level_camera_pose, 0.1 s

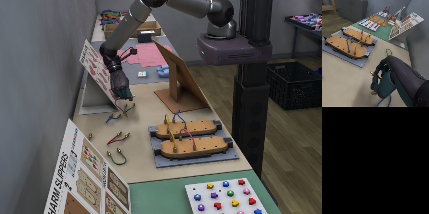R -153 576 1342, 30 95 7, 13 3 -99, 1, tips 17 35 106, 19 56 108, 7 46 62, -10 43 56, -22 42 51. Base. Camera 689, -2 42 91, 100 4 0
R462644586530595507513503401001t500500500i500500500m500500500r500500500l500500500 B500500500

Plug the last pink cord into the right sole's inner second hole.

R462637586530595507513503401000t502508496i502492495
